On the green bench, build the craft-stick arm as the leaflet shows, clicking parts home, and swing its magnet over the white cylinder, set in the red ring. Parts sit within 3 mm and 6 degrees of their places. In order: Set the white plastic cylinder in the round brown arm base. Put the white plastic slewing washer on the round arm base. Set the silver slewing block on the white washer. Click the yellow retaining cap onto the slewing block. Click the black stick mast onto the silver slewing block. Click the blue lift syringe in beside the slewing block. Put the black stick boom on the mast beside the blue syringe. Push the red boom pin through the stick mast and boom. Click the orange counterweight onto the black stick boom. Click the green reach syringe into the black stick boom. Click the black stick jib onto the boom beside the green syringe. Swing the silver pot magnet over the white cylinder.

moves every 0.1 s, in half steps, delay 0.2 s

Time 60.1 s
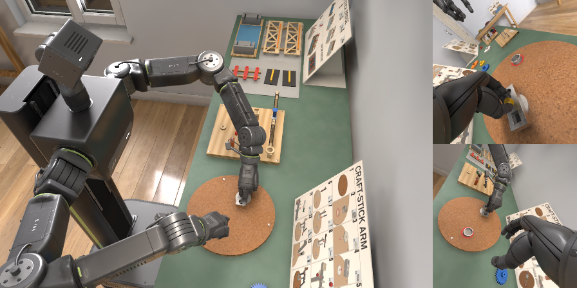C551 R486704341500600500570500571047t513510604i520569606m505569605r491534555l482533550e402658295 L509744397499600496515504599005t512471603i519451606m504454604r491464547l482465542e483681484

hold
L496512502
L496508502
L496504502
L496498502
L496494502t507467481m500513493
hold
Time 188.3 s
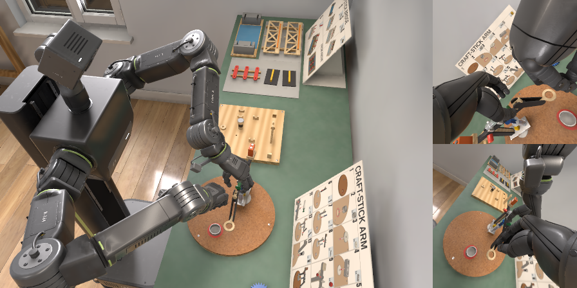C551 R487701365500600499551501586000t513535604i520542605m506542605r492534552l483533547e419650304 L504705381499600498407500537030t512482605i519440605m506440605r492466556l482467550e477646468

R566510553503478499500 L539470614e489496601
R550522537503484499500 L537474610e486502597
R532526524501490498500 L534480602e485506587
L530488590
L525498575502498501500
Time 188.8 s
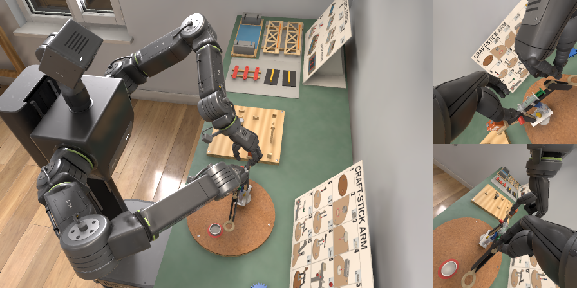C551 R500703376499600500536500593000t512535604i520541605m505542605r492535551l482534546e434652313 L512699402499600499407500536030t512482605i519440605m506440605r492466556l482467550e474645487

L519512558
L513518540
hold
hold
hold
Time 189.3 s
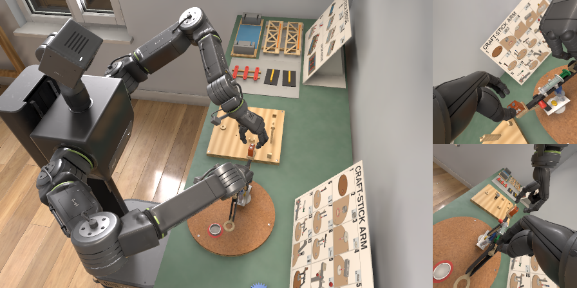C551 R502705377500600500534500594000t512535604i520541605m505542605r492535551l482534546e435652314 L516700415499600500406499535030t512482605i519440605m506440605r492466556l482467550e473648496

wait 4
R498498503
L498500499
hold
hold
hold
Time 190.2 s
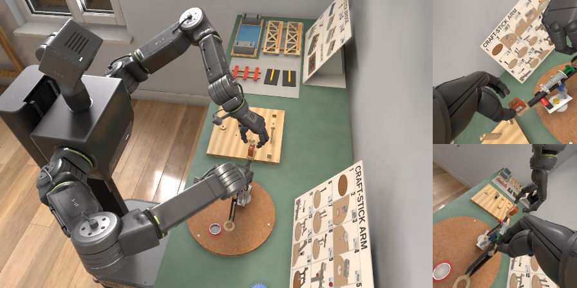C551 R502705377500600500534500594000t512535604i520541605m505542605r492535551l482534546e435652314 L516701415499600500406499535030t512482605i519440605m506440605r492466556l482467550e473648496

R497502501 L497512501499500497500
R497506501 L496526500
R499510502 L496536502
R499512502 L497536501
R499512502 L497524501
R497512501502500501500 L497514501
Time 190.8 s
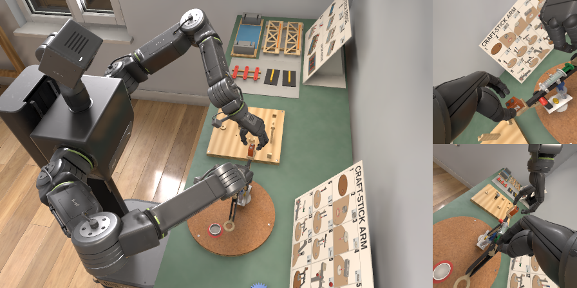C551 R502706377500600500534500594000t512535604i520541605m505542605r492535551l482534546e435653314 L516704415500600500406500535030t512482605i519440605m506440605r492466556l482467550e474650496

R497508501
hold
hold
hold
L497498501t500496500i500502500m500503500
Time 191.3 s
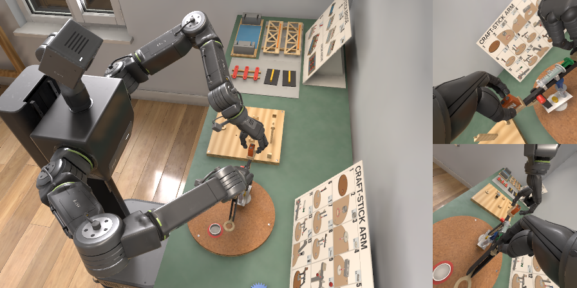C551 R502708377500600501534500594000t512535604i520541605m505542605r492535551l482534546e435654314 L516707415500600500406500535030t512482605i519440605m506440605r492466556l482467550e474651496

Lt500493500i500504500m500505500
hold
Lt500494500i500504500m500505500
Lt500494500i500504500m500505500
Lt500495500i500504500m500505500
Lt500499499i500504500m500503500
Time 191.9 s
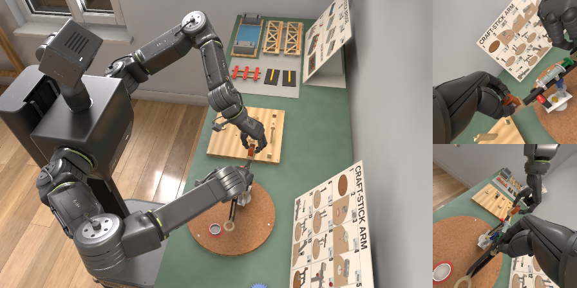C551 R502708377500600501534500594000t512535604i520541605m505542605r492535551l482534546e435654314 L516707415500600500406500535017t512475605i519445605m506445605r492466556l482467550e474651496

Lm500500499
Lt501488497i500503499m499505498r500500499
Lt502478493i499506498m499508497r500500497l500500498
Lt503473489i499510496m499512495
Lt503475490
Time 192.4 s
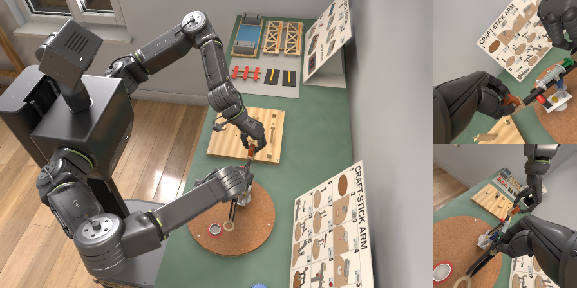C551 R502708377500600501534500594000t512535604i520541605m505542605r492535551l482534546e435654314 L516707415500600500406500535013t512473605i520447605m505447605r492466555l482467550e474651496

Li498512496m499513494r500500498l500500498
Lt503477490r500500498
Lr500500498l501500498
hold
Lr500500498l500499498
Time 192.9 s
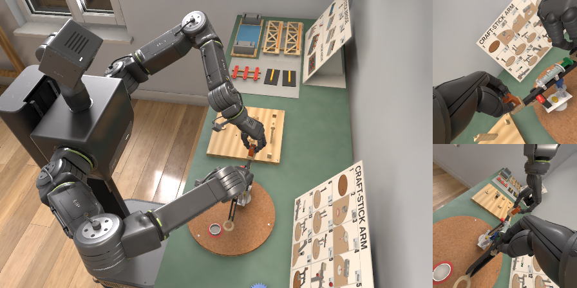C551 R502708377500600501534500594000t512535604i520541605m505542605r492535551l482534546e435654314 L516707415500600500406500535012t512471605i519447605m504447605r492466551l482467546e474651496

R497500501
R497504501
R497508501 L499498502499498497500t502477490r500499498l500499498
R497510501
R497510501 L499500502
R499512502 L499500502500500500500
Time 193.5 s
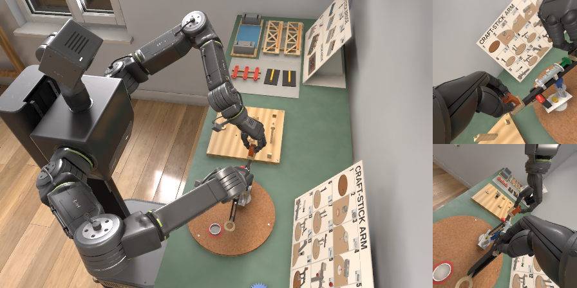C551 R502709377500600501534500594000t512535604i520541605m505541605r492535551l482534546e436654313 L516707415501600500406501535012t512471604i519447605m504447605r492465548l482465543e474651496

R499512502 L499502502r500499499
R499514502
R500516500t501511496i499495498m500497499
R500520500t502517493i498492497m500495498r500500499l500500499 L499504502
R500522500t502518492i497492496m500495497r500500498l500500498
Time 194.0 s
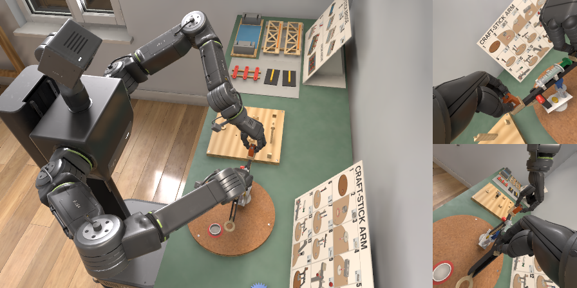C551 R502710377500600501534499594000t513534604i520541605m505539603r492535551l482534546e436655313 L516707415501600500406501535011t512471604i519447605m504447605r492464547l482465543e474651496

R499524502m499496498 L501506503
R501526503t501513495i498494498m499497500r500501498l500501498
R501526503t500507498i500496499m500500502l500501500
Rm501500501r500500501l500500501 L503506502
R501518503t501507498
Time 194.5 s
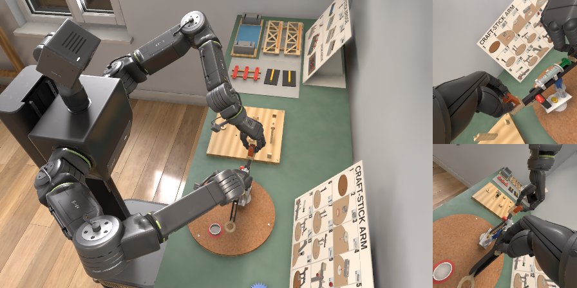C551 R502711377501600501535499594000t513535604i520540605m504536602r492535548l482534544e436655313 L516707415501600499406501535011t512471604i519447605m504448605r492464547l482465543e474651496

R501512503i499498499m500503501r500500502l500499502
R500506504499498502500i498497499m500501501 L502504504
R500500504 L501502503
R500496504
R500492504 L499500502
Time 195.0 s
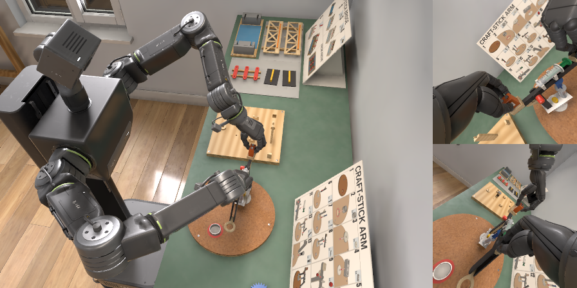C551 R502711377500600500534500594000t513534605i519539604m505536602r492535551l482533546e436655313 L516707415501600500406501535011t512471604i519447605m504448605r492464547l482465543e474651496

R500488504 L499498502
R500484504
R498486503r500499501
Rt500507498i500499500m500501501
Rt500508497i499498499m500501500 Lt501477490i499512495
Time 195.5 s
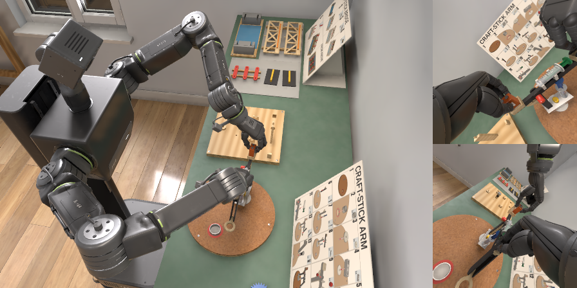C551 R502709378500600500534500594000t513535605i519540605m505538603r492535551l482533546e436654314 L517707415500600500406500535012t512471604i519447605m504447605r492464547l482465543e474651496

Rl501500500
Rt501508497i499497499m500499499 L497498501
Rt501511496i499496498m500497499r500501499
Rt501513495i499495498r500501498l500501499
Rt501514494i498494497m500496498
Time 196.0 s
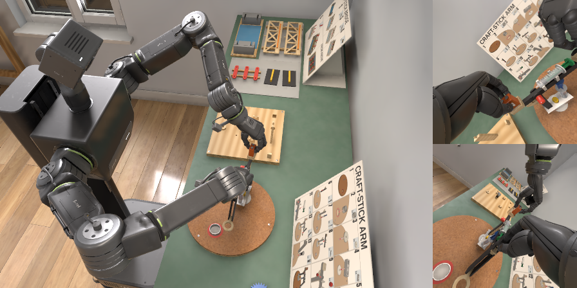C551 R502708377500600500534500594000t513535604i520541605m505539603r492534551l482533546e436654314 L516707415500600500406501535012t511472604i519448605m504448605r492464547l482465543e474651496

Rt501510496i498495498m500498499l500500499 Lt502478491
Rt500506498i499498499m500501500 Lt501489497i499505499m500506498
Rt500495500i501507501m500510502r500500502l501499502 Lt500501500i500499500m500500501
Rt500484500i501516501m500519502r500498503l500499503 Lm500499500
Rt500481500i501516501m500518501r500498504 Lt500501500i500498500m500498500
Ri500514500m499515501 Lt500501500i500498500m500498499
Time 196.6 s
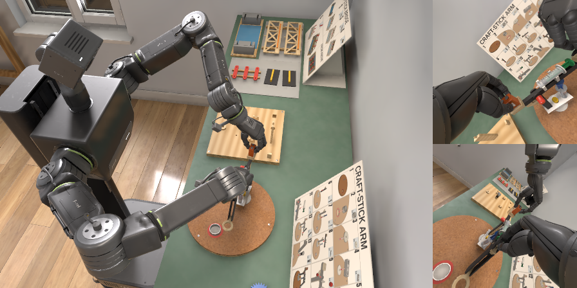C551 R502708377500600500534500594000t514536604i520545606m505543604r492535551l482533546e436654314 L516707415500600500406501535014t511473605i519447605m504447606r492464547l482465543e474651496

Rt499492500i499507499l500500501 Lt500503500i500497500m500497500
Ri499503499m500503500r500500501l500500501 Lt501510499i500491500m500492499r500502502l500501501
Rl500500501 Lt501512500i500488500m500489500r500501505l500502505
Rr500501501l500500501 Li500492500m501492500l500501503
Lr500500503l501502503
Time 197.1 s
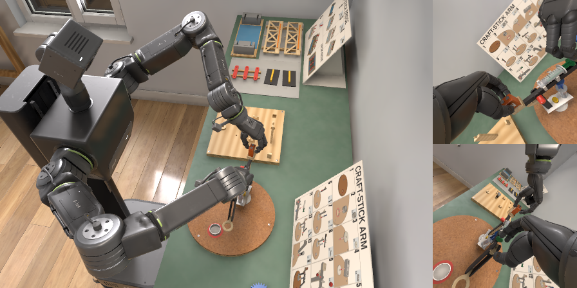C551 R502708377500600500534500594031t513518604i520561605m505561606r492533554l482533549e436654314 L516707415500600500406501535026t512479604i519440605m504441605r492466548l482465543e474651496

Lr500500502l501501503
Rr500500501 Ll501501503
Lr500500502
hold
R497494501 L497494501r500500502l500500501
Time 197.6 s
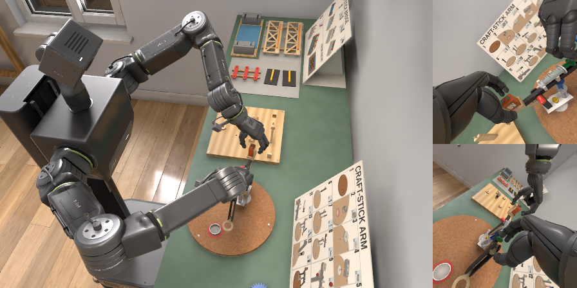C551 R502708377500600500534500594031t513517604i520561605m505560605r492534556l482533550e436654314 L516707415500600500406501535040t512487605i519434605m505435605r492466553l483468549e474651496

R497484501 L497488501
R495474492500502500500 L497480501e496486495
R490466478500506500500 L497472501
R479466453500512500500 L496470514500502500500
R471468424500518500500 L495472536500506500500
R462472400500524500500e423494449 L492486565500510500500
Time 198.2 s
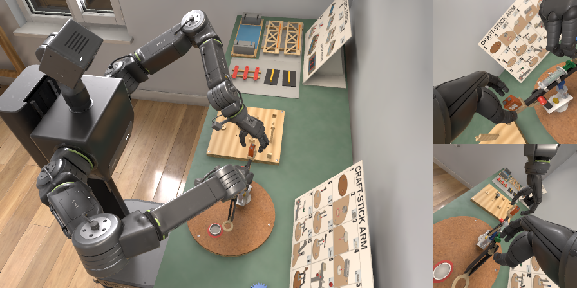C551 R502705376500600500535500594031t513517604i520561605m505560605r492534556l482533550e433652312 L516704415500600499406501535040t512487605i519434605m505435605r492466555l482468550e473649497

R455478384500528500500 L490504594500516500500
R453480376500530500500 L487520616500518500500
R451482371499532502500 L486530629500520500500
R452484374499530502500 L485534633502522501500e432550613
R455486377499530502500 L485536633502522501500
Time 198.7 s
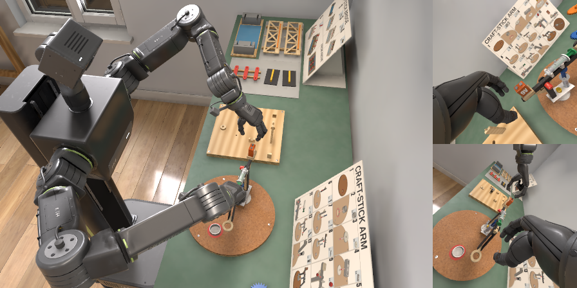C551 R495700356501600501550499586031t513517604i520561605m505560605r492534556l482533550e416653301 L515703429501600499409501542040t512487605i519434605m505435605r492466555l482468550e466653514

R459488389499528502500 L485538633502522501500
R462488400497524501500 L485538633502522501500
R467490415497520501500 L484542632502522501500
R472490430497518501500 L486550629502520501500
R480492448 L487562616500518500500
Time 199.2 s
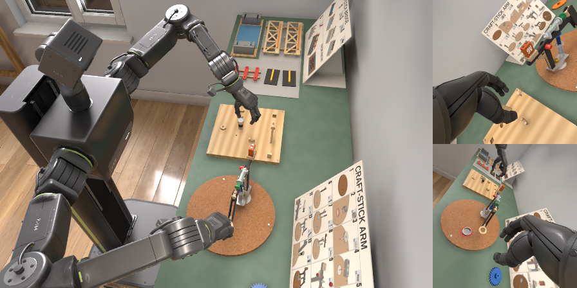C551 R487697334500600501565499576031t513517604i520561605m505560605r492534556l482533550e401660295 L512710455500600500417501555040t512487605i519434605m505435605r492466555l482468550e450665533

L488576598500516500500
R495498485 L491584574500512500500
R499498495500502500500 L494588552502508501500
L495582532
L496572519
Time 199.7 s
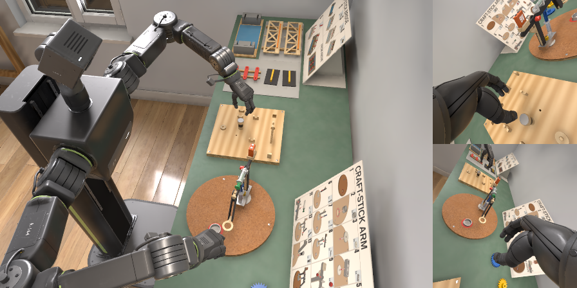C551 R484696326500600500570500571031t513517604i520561605m505560605r492534556l482533550e397662294 L510724475500600499423501564040t512487605i519434605m505435605r492466555l482468550e438675542

L497552510
L498530503
L497514501
R497500501
hold
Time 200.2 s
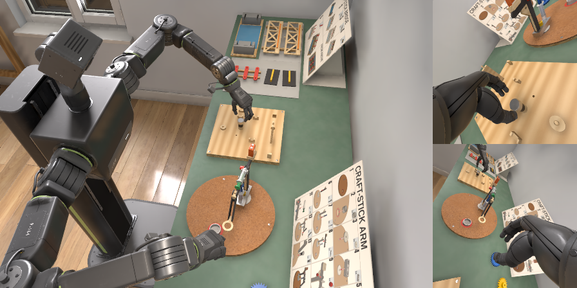C551 R484696325500600500571500571031t513517604i520561605m505560605r492534556l482533550e397662294 L510735478500600500424500565040t512487605i519434605m505435605r492466555l482468550e438677542

hold
hold
L497510501500502500500
L497522501
L497530501
L500528500
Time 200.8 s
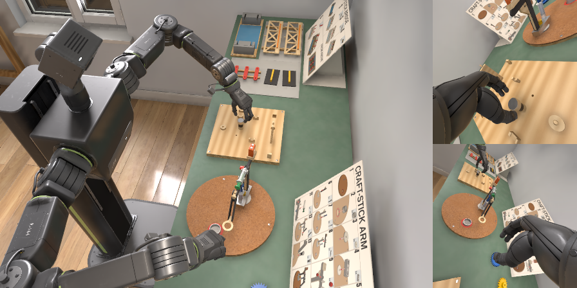C551 R484696325500600500571500571031t513517604i520561605m505560605r492534556l482533550e397662293 L510737478500600500425500566040t512487605i519434605m505435605r492466555l482468550e438677542

L499520502
hold
hold
hold
hold
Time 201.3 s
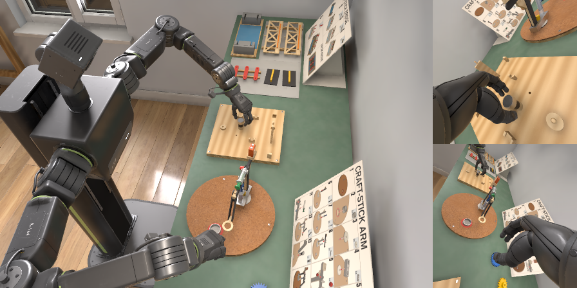C551 R484696325500600500571500571031t513517604i520561605m505560605r492534556l482533550e397662293 L510741478500600500425500566040t512487605i519434605m505435605r492466555l482468550e439678541

Lt501494500i500505500m500505500
hold
L498498499m500505500
Lt500495500i500504500m500505500
Lt500495500i500504500m500505500
Lt500495500i500504500m500505500
Lt500495500i500504501m500505500
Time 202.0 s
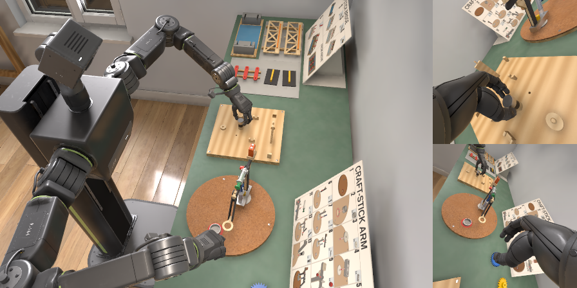C551 R484696325500600500571500571031t513517604i520561605m505560605r492534556l482533550e397662293 L510741478500600500425500566027t513480605i519440605m505441605r492466555l482468550e439678541

Lt500500499i500504500m500501499
Lt500496499i500501500m500502499
Lt501488497i500503499m500505498r500500499l500499499
Lt501481495i499505498m500508498r500500497l500500498
Lt502480494i499508498m500509497l501500498
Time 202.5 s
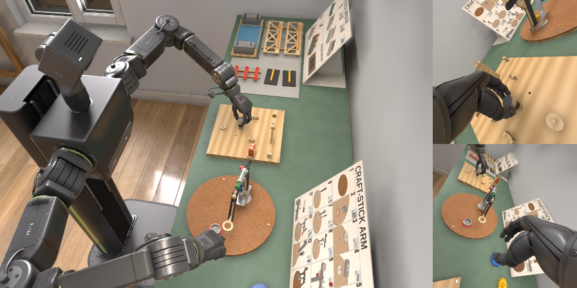C551 R484696325500600500571500571031t513517604i520561605m505560605r492534556l482533550e397662293 L510741478500600500425500566023t513479605i520444606m505444605r492466555l482468550e439678541

Lt501481494i499509497m499510496l501500498
Lm499511496r500500498l501500498
Lr500500498l500500498
Lr500500498l500500498
hold
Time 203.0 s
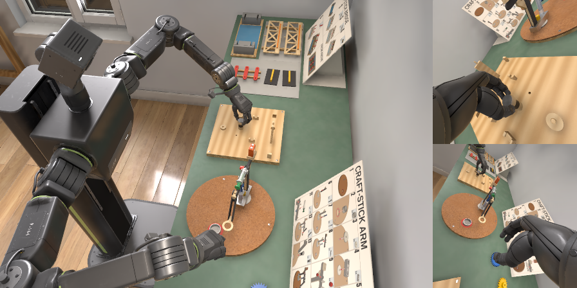C551 R484696325500600500571500571031t513517604i520561605m505560605r492534556l482533550e397662293 L510741478500600500425500566020t513477605i520444605m505445605r492466552l483467547e439678541

Lm500510496r500500498l500500498
hold
L497494501
L497484501r499499498l500499499
L497468498
L495452492
L488436474
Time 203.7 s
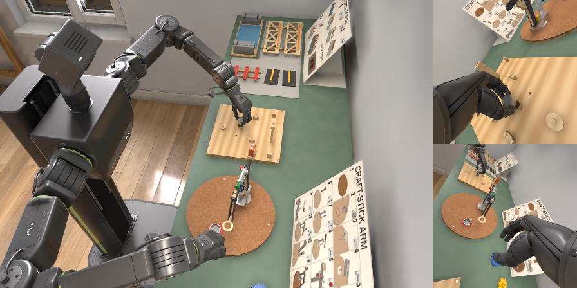C551 R484696325500600500571500571031t513517604i520561605m505560605r492534556l482533550e397662294 L510739478500600500425500566020t513477605i520444605m505445605r492465548l482467544e438678542

L478426447500502500500
L468422418500504500500e527470486
L458430395e546462474
L451438380500506500500e558454465
L446448372e568454457
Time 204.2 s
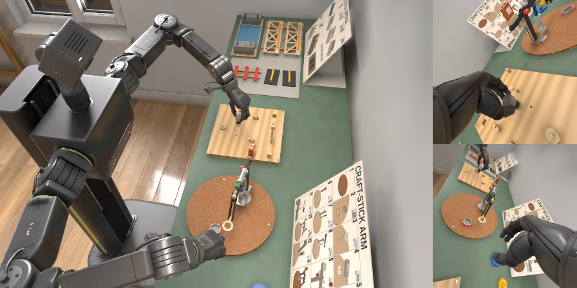C551 R484696325500600500571500571031t513517604i520561605m505560605r492534556l482533550e397662293 L506726468500600500426500567020t513477605i520444605m505445605r491465547l482466543e441674540

L445452369498506499500e573448444
Re503494502 L445454369498506499500
L446454368498506499500
L449454367
L456454364498506499500
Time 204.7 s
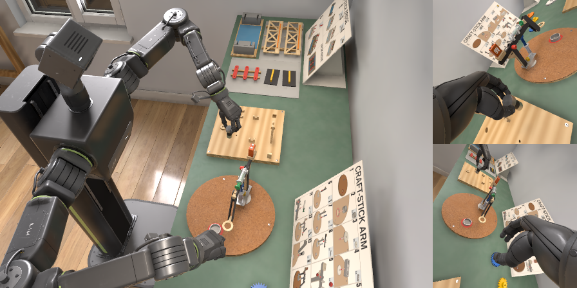C551 R484696325500600500571500571031t513517604i520561605m505560605r492534556l482533550e397661294 L497717443500600500428500569020t513477605i520444605m505445605r491465547l482466543e455664530

L464454362
L476454360498506499500
L485454361497506501500e560448368
L495454360497506501500
L504452360498506499500
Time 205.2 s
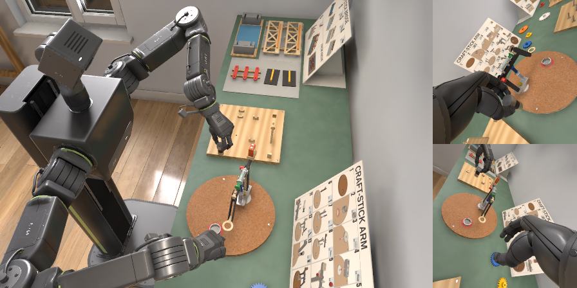C551 R484696325500600500571500571031t513517604i520561605m505560605r492534556l482533550e397661294 L491708416501600501430500572020t513477605i520444605m505445605r491465547l482466543e470653508

L511454360498506499500
L514454359498506499500e523476364
L516456360498506499500e515482362
L516456360e507486364
L518470361497504498500e504500365
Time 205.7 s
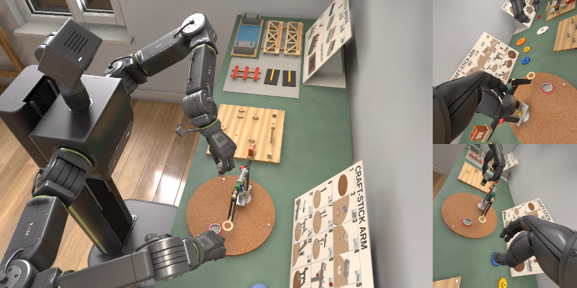C551 R484697325500600500571500571031t513517604i520561605m505560605r492534556l482533550e397661294 L493700389500600501433499574020t513477605i520444605m505445605r491465547l482466543e476647481

L516496365497506498500e500516367
L515534385
L513570417
L509592450
L506598478
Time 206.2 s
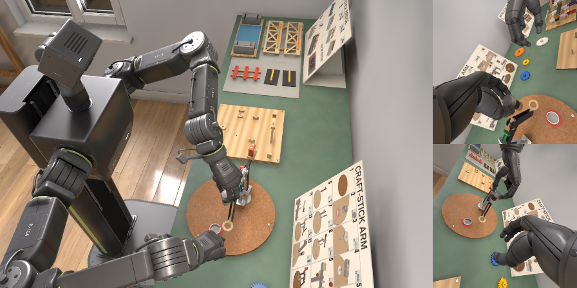C551 R484697325500600500571500571031t513517604i520561605m505560605r492534556l482533550e397661294 L496700364500600500435500576020t513477605i520444605m505445605r491465547l482466543e477649458

L504590493e511544481
L503578502e509534489
L501558503
hold
L498516503
